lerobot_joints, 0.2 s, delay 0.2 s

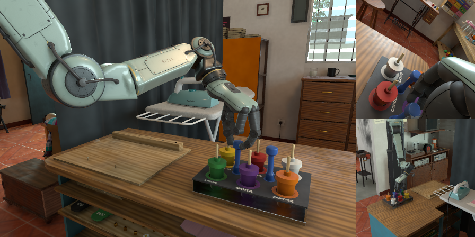R joints -13 25 81 -38 -99 74, 665 4 137, -2 -2 -100, 33 -94 1, 22, tips 20 34 149, 32 76 150, 8 76 150, -14 51 68. Torso joints 710. Base. Camera 251 -484 349, 42 87 -23, 90 -44 -1
{"j1.pos": -12.6, "j2.pos": 24.5, "j3.pos": 80.9, "j4.pos": -38.1, "j5.pos": -98.9, "j6.pos": 74.3, "grip.pos": 19, "thumb_x.pos": 19.8, "thumb_y.pos": 34.4, "thumb_z.pos": 148.8, "index_x.pos": 31.7, "index_y.pos": 75.5, "index_z.pos": 150.2, "middle_x.pos": 8.1, "middle_y.pos": 75.9, "middle_z.pos": 149.5, "ring_x.pos": -13.7, "ring_y.pos": 51.4, "ring_z.pos": 67.7, "t1.pos": 710.2, "forward.pos": 0.0, "left.pos": 0.0, "turn_left.pos": 0.0}

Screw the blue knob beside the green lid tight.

{"j1.pos": -8.6, "j2.pos": 15.9, "j3.pos": 93.9, "j4.pos": -27.8, "j5.pos": -83.5, "j6.pos": 43.9, "grip.pos": 24, "thumb_x.pos": 19.9, "thumb_y.pos": 31.3, "thumb_z.pos": 148.7, "index_x.pos": 31.6, "index_y.pos": 78.5, "index_z.pos": 150.0, "middle_x.pos": 8.1, "middle_y.pos": 79.5, "middle_z.pos": 149.1, "ring_x.pos": -13.7, "ring_y.pos": 51.4, "ring_z.pos": 67.7, "t1.pos": 710.1, "forward.pos": 0.0, "left.pos": 0.0, "turn_left.pos": 0.0}
